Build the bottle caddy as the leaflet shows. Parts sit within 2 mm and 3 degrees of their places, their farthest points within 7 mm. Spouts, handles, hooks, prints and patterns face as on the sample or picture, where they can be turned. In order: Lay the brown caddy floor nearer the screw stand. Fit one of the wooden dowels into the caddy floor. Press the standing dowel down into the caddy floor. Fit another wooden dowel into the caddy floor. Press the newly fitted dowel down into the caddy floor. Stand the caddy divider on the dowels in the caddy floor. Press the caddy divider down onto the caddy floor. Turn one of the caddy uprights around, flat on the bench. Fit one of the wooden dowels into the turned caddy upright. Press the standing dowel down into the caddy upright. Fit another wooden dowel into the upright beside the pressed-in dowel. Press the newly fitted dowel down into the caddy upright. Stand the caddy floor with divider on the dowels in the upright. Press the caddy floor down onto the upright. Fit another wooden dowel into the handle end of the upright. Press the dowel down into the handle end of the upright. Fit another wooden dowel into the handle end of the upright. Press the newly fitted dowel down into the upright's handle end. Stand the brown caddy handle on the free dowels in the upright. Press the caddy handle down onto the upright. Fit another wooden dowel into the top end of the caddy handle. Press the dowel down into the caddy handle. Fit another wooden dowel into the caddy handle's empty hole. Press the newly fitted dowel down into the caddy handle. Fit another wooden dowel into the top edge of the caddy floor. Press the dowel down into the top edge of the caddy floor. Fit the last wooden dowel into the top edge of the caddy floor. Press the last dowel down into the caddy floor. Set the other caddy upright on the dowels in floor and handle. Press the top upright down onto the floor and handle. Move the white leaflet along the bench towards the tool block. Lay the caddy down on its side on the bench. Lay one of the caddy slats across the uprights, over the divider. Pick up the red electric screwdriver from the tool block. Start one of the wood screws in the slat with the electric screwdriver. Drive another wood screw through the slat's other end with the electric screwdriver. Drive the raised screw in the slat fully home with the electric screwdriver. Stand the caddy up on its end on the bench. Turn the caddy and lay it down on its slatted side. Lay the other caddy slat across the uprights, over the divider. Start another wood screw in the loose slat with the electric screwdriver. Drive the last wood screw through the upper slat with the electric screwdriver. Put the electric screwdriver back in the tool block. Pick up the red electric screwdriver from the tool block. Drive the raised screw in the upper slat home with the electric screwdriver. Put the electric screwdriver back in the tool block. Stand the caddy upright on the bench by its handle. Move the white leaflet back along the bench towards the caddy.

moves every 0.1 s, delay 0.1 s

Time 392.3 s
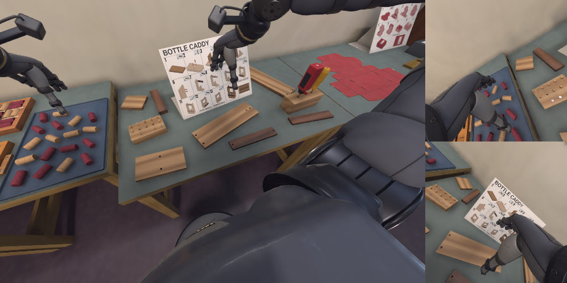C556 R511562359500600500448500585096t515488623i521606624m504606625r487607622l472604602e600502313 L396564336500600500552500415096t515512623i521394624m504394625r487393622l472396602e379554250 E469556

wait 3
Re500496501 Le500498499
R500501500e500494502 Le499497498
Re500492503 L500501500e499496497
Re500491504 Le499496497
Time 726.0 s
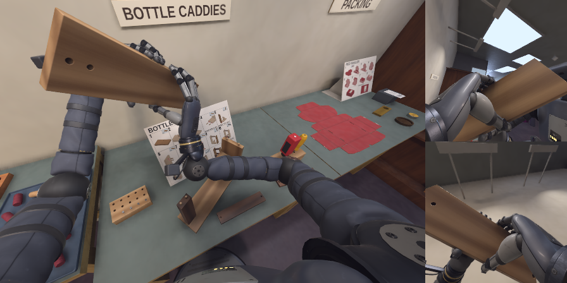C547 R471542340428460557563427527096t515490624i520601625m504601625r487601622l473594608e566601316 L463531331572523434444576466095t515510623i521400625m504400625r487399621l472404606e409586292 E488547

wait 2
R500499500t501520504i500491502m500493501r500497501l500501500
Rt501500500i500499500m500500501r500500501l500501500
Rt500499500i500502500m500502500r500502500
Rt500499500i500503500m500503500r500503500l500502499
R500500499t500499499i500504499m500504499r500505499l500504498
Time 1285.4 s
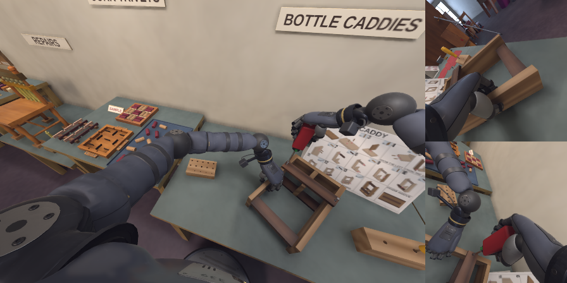C547 R583592345498600506446494584032t494523621i523565624m505573625r488571622l473568609e633557252 L562648326504600503438500579013t516469624i522441625m504440625r488440621l472440609e473584331 E520547

hold
hold
hold
hold
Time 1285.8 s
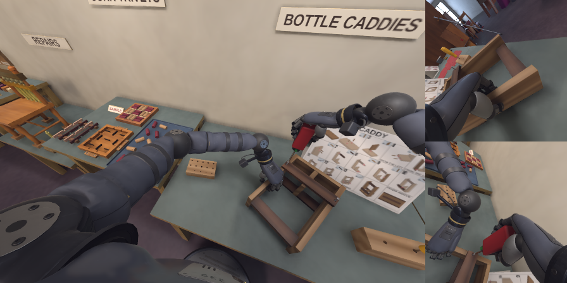C547 R583592345498600506446494584032t495522621i523565624m505573625r488571622l473568609e633557252 L562648326504600503438500579013t515469624i520441625m504440625r488439622l472440610e473584331 E520547

hold
hold
hold
hold
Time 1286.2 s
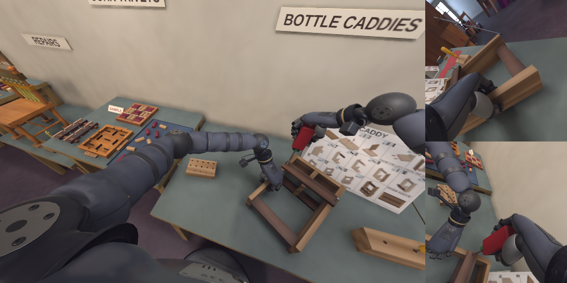C547 R583592345498600506446494584032t495522621i523565624m505573625r488571622l473568609e633557252 L562648326504600503438500579013t515469624i520441625m504440625r488439622l472440610e473584331 E520547

hold
hold
hold
hold
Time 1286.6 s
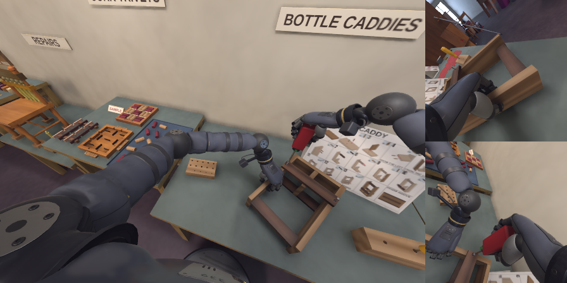C547 R583592345498600506446494584032t495522621i523565624m505573625r488571622l473568609e633557252 L562648326504600503438500579013t515469624i520441625m504440625r488439622l472440610e473584331 E520547

Lt502482494i500509497r500502499l501502499
hold
hold
Rt517533492r501498500
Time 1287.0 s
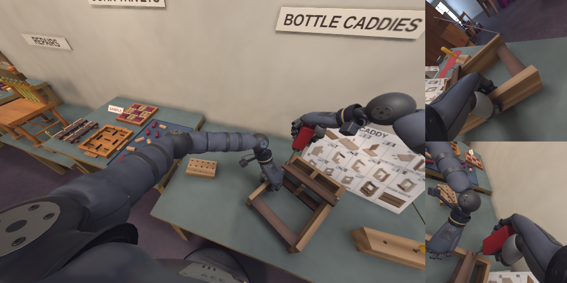C547 R583592345498600506446494584032t495522621i523565624m505573625r488570622l473568609e633557252 L562648326504600503438500579013t515469624i520441625m504440625r488440621l472441609e473584331 E520547

hold
hold
hold
hold
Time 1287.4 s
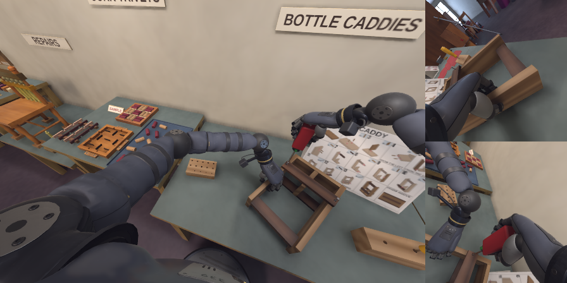C547 R583592345498600506446494584032t495522621i523565624m505573625r488570622l473568609e633557252 L562648326504600503438500579013t515469624i520441625m504440625r488440621l472441609e473584331 E520547

hold
hold
R500505499
R500508499
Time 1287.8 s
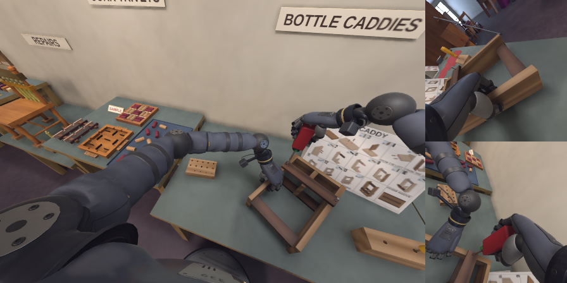C547 R583592345498600506446494584032t495522621i523565624m505573625r488570622l473568609e633557252 L562648326504600503438500579013t515469624i520441625m504440625r488440621l472441609e473584331 E520547

R501511500
R501513500
R501516500
R501518500t523535490i497488496m499489497r500494498
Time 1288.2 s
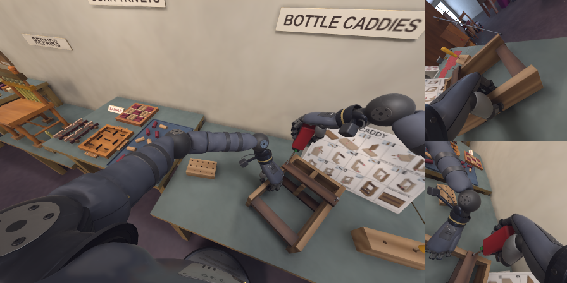C547 R584592346498600507446493584031t494523621i523565623m505573625r488571622l473568609e633558252 L562648327504600504438500579013t515469624i520441625m504440625r488440621l472440609e473584331 E520547

R501519499
R501520499
R502521499
R502521500
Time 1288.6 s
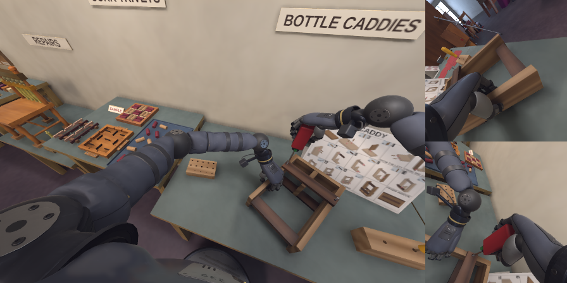C547 R583593346498600508445492583032t494524620i522567624m505575625r488571622l473568609e633558253 L563648327504600504438500579013t515469624i520441625m504440625r488440621l472440609e474584331 E520547

R502522499
R502522499
R503522499
R503523499
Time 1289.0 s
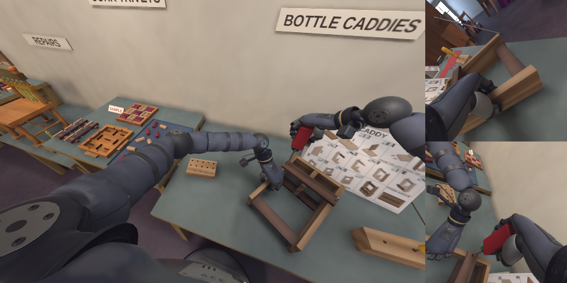C547 R584593346498600509445492583032t494524620i522567624m505575625r488571622l473568609e633559253 L563648327504600504438500579013t514469624i520441625m504440625r488440621l472440609e474584332 E520547

hold
R502523499
hold
R502523499 Lt504482495m500504499l501501500
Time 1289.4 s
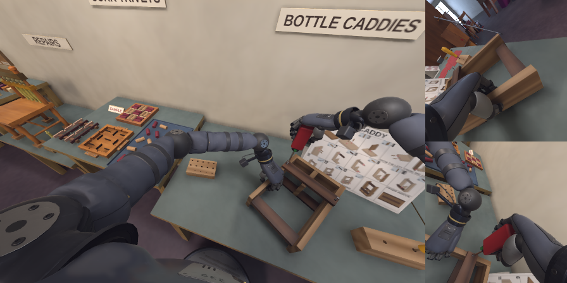C547 R584594346498600509445492583032t494524620i522567624m505575625r488571622l473568609e633559253 L563648327504600504438500579013t514469624i520441625m504440625r488440621l472440609e474584332 E520547

hold
R503523499
R503523499
hold
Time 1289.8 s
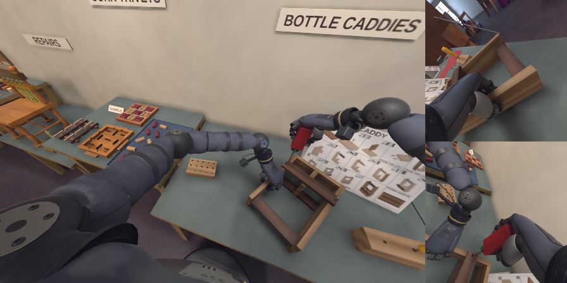C547 R584594346499600509445492583032t494525620i522567624m505575625r488571622l473568609e633559253 L563648327504600504438500579013t515469624i520441625m504440626r488440621l472440610e474584332 E520547

R502524499
hold
hold
R503523498
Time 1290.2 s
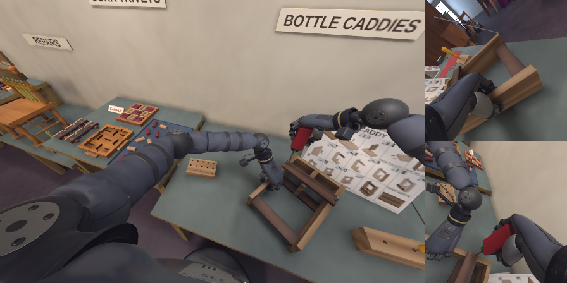C547 R584595346499600509445492583031t493525620i522567624m505575625r488571622l473568609e633559253 L563648327504600504438500579013t515469624i520441625m504440626r488440621l472440610e474584332 E520547

R503524499
hold
hold
R503524498 L500502500
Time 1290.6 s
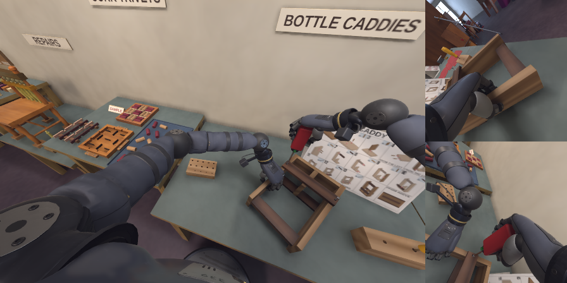C547 R584595346499600509445492583031t493525620i522567624m506575625r488571622l473568609e633559253 L563648327504600504438500579013t515469624i520441625m504440626r488440621l472440610e474584332 E520547

hold
hold
R503523499
R503524499
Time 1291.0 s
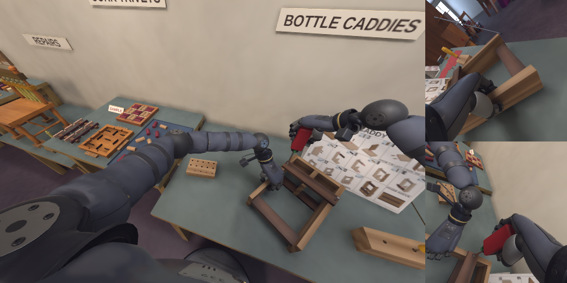C547 R584595346499600509445492583031t493525619i522566624m506575625r488571622l473568609e633560253 L563648327504600504438500579013t515469624i520441625m504440626r488440621l472440610e474584332 E520547

hold
hold
Rt524532492r500494499
R503524499
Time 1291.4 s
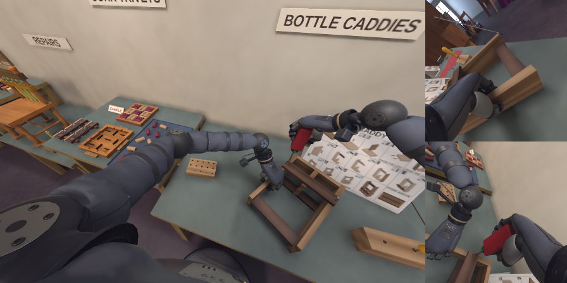C547 R584596346499600509445492583031t492525619i522566623m506575625r488571622l473568609e633560253 L563648327504600504438500579013t515469624i520441625m504440626r488440621l472440610e474584332 E520547

hold
Lt505482494i500508498m500505498r500501500l501502499
R503524498
hold
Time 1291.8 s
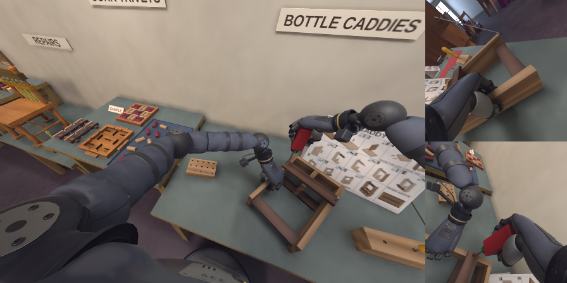C547 R584596346498600509444492583030t491525619i522566623m506575625r487571622l473568609e633560253 L563648327504600504438500579013t515468624i520441626m504440626r487439622l472440609e474584332 E520547

hold
R503524499
hold
hold
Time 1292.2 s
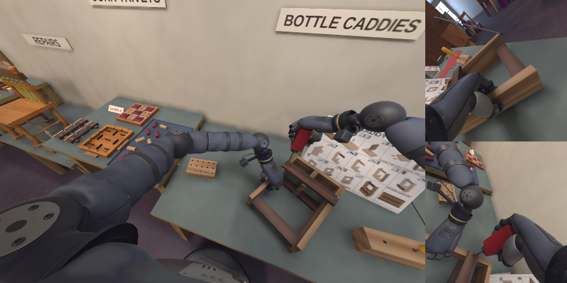C547 R584596347498600509444492583030t490525619i522565623m506575625r487571622l473568609e633560253 L563648327504600504438500579013t515468624i521441626m504440626r487439622l472440609e474584332 E520547

R503524498
hold
R504524498
hold
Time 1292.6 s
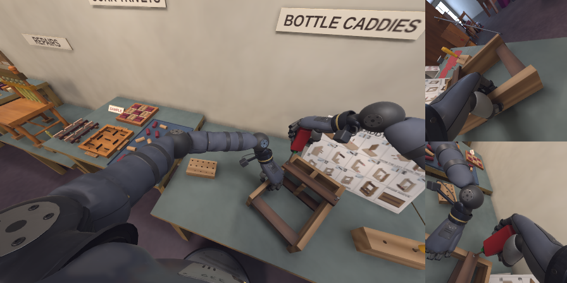C547 R583597346498600509444492583029t489526618i522565623m506575625r487571622l473568609e633560253 L563648327504600504438500579013t515468624i521441626m504440626r487439622l472440609e474584332 E520547

hold
R503524498
hold
R503524498
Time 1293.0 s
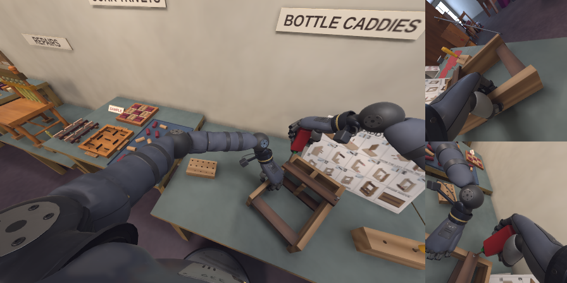C547 R583597346498600509444491583029t489526618i522564623m506575625r487571622l473568609e633560252 L563648327504600504438500579013t515468624i521441626m504440626r487439622l472440609e474584332 E520547

hold
R504524498
R504524498
R504524498
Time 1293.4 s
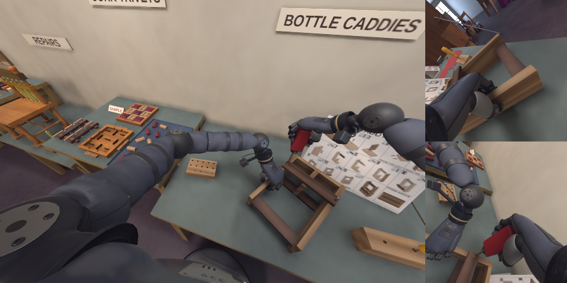C547 R584597347498600509444491582029t488526618i521564623m506575625r487571622l473568609e633561252 L563648327504600504438500579013t515468624i521441626m504440626r487439622l472440609e474584331 E520547

hold
R504525498
hold
hold
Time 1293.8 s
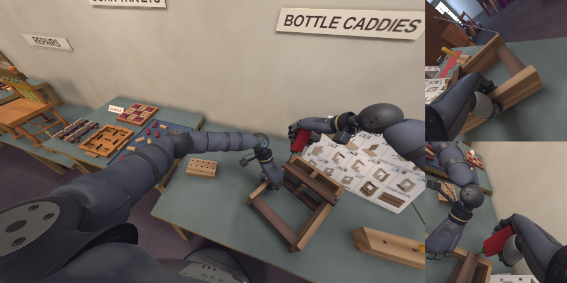C547 R584598347498600509444491582028t488526618i521563623m506574624r487571622l473568609e633561252 L563648327504600504438500579013t515468624i521441626m504440626r487439622l472440609e474584332 E520547

hold
R503524498
hold
R504524498
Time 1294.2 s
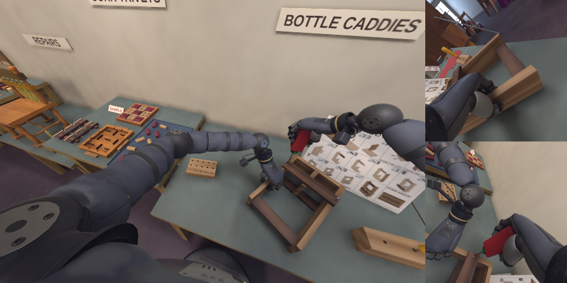C547 R583598347498600510444491582027t486526617i521562622m507574624r487571622l473568609e633561252 L563648327504600504438500579013t515468624i521441626m504440626r487439622l472440609e474584331 E520547

hold
hold
R502512499498501501500
R500501500500500501500
R500498501
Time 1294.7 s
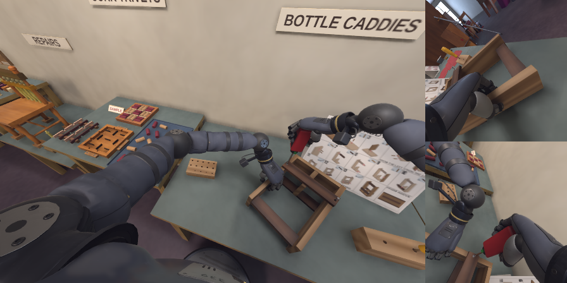C547 R583597346498599510442491581029t489525618i521564623m506574625r487570622l473568609e633561252 L562648327504600503438500579013t516469624i521441626m504440626r487439622l472440609e473584331 E520547

R500498500t526532493i499489497
R499495499500501501500t518533491i499483495 Lr500502499l500501500
R498491500t512533490
R498486501t510533490i498480494
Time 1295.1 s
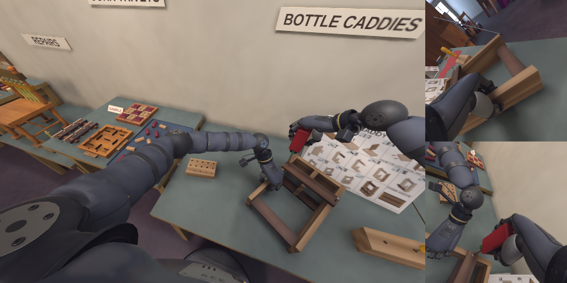C547 R583595346498600509443491582034t500523622i522570625m505575626r487568622l473568609e632560252 L562648326504600503438500579013t516469624i521441626m504440626r487440621l473440609e473584331 E520547

R499486500t507533489
Rt506533490
R500496499
Rt508532491i499482494m500487497
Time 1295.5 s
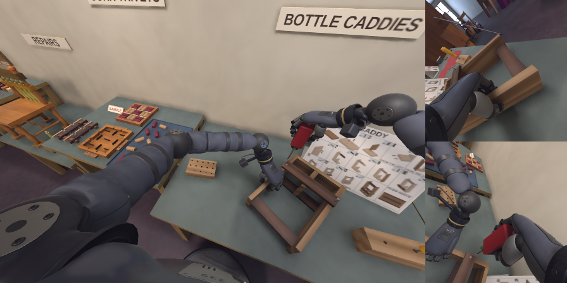C547 R583591346497599510444490582032t494524620i522567625m505575626r487569622l473568609e633559252 L562648326504600503438500579013t516469624i521441626m504440626r487440621l473440609e473584331 E520547

hold
Rt510531491r502497499
hold
Li500509497m500505497l499501500
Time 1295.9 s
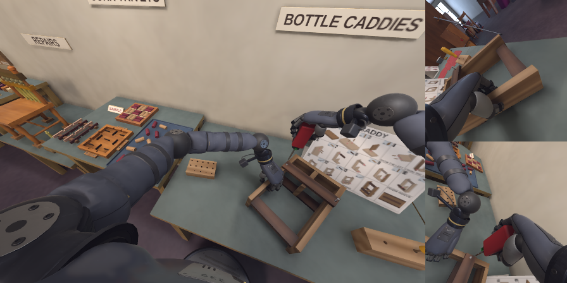C547 R583591346497599510444490582030t490525619i522565624m506574626r487570622l473568609e633559252 L562648326504600503439500579013t516469624i521441626m504440626r487440621l473440609e473584331 E520547

Rt512530492i498486495
R500500500
hold
hold
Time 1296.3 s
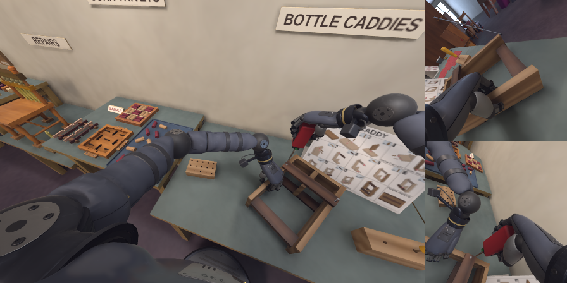C547 R583591346497599510444490582030t489525619i521565624m506574626r488570622l473568609e633559252 L562648326504600503438500579013t516469624i522441626m504440625r487440621l472440609e473584331 E520547

hold
E493500
E472500
E440500
Lt502481494 E406500
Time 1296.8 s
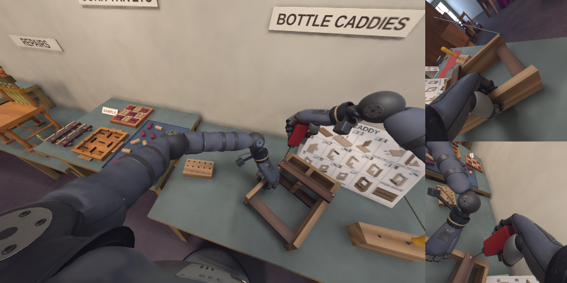C547 R572591353496599509436490576030t489525619i521565624m506574626r488570622l473568609e630559264 L553648332504600504431500573013t516469624i522441626m504440625r487440621l472440609e464584327 E514547

E378500
E362500
E358500
E369500
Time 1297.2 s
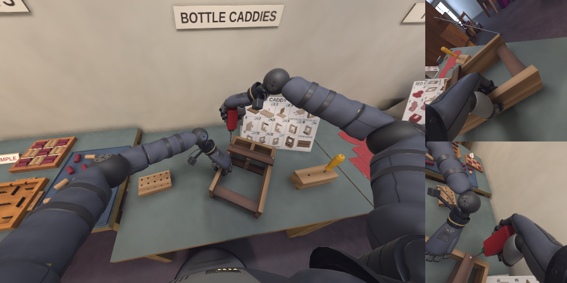C547 R500591372492599506406490532030t489525619i521565624m506574626r488570622l473568609e596559326 L495648344501600505403500526013t516469624i522441626m504440625r487440621l472440609e421584294 E483547

E392500
E426500
hold
hold
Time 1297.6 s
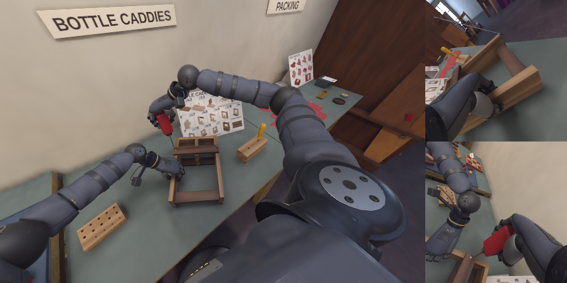C547 R448591361490599503401490494030t489525619i521565624m506574626r488570622l473568609e555559355 L454648333499600505401500488013t516469624i522441626m504440625r487440621l472440609e404584259 E461547

Ri499486495m500488496r501497500
hold
hold
Rt513529493r501495499
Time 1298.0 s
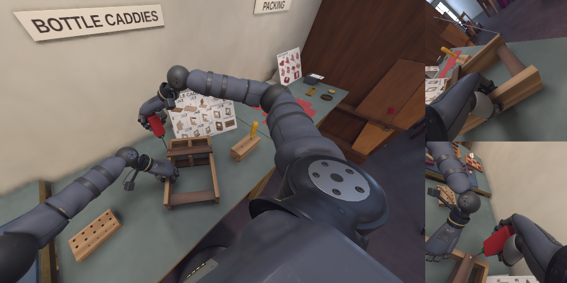C547 R446591360490599502401490492029t489525619i522564624m507574626r488571622l473568609e552559356 L452648332499600505401500486013t516469624i522441626m504440625r487440621l472440609e404584257 E460547

hold
R503498501
R508497503
R518495505
R529492508
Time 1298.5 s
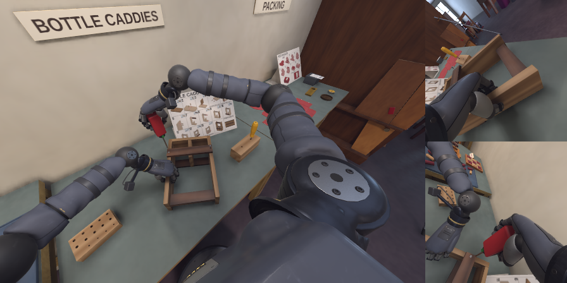C547 R448591361490599502401490492029t489525619i522564624m507574626r488570622l473568609e556559355 L453648332499600505401500486013t516468624i522441626m504440625r487440621l472440609e404584257 E460547

R539490512499500500500
R547489514498500500500
R551490515
R552493515498500500500
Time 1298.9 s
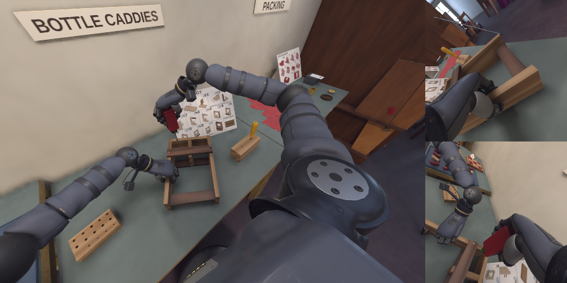C547 R465587366490599501401490493029t489525619i522564624m507574626r488570622l473568609e572557351 L452648332499600505401500486013t516468624i522441626m504440625r487440621l472440609e404584257 E460547

R551496515498500499500
R551498515
R551502513498500499500
R552505511498501499500
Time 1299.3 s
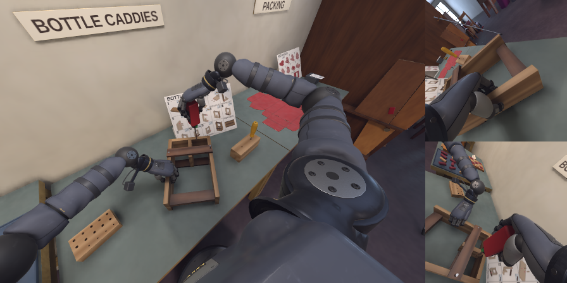C547 R487586372490600499401490493029t488525619i522564624m507574626r488570622l473568609e588555343 L452648332499600505401500486013t516468624i522441626m504440625r487440621l472440609e404584257 E460547

R552508511498501499500
R551510510498500499500
R551512509498500499500
R551513508
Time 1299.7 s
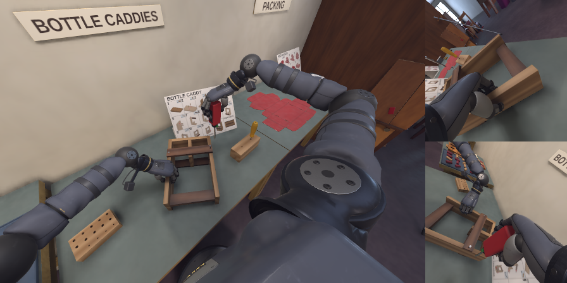C547 R510590377491599496401491494029t488525619i522564624m507574626r488570622l473568609e600552333 L452648332499600505401500486013t516468624i522441626m504440625r487440621l472440609e404584257 E460547

R551515508499501499500 Lt501482494m500504499r501501500
R550516508499501499500e517494481
R545517508e512496486
R538517507499500500500e509498489
